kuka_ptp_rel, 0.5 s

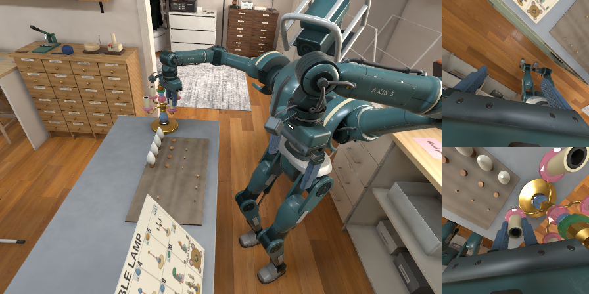R joints 82 70 -73 97 -92 99 3, 450 -402 187, 0 0 -100, 40 -92 0, 26. L joints -8 129 28 100 132 -97 26, 370 348 402, 0 0 -100, 0 -100 0, 110. Torso joints 444. Base. Camera 688 653 763, -34 -71 -62, -92 40 5

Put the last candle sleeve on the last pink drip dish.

R: PTP_REL {A1 -0.30, A2 0.10, A3 -0.11, A4 0.14, A5 -0.17, A6 -0.45, A7 0.02}
R: GRIP(36.8)
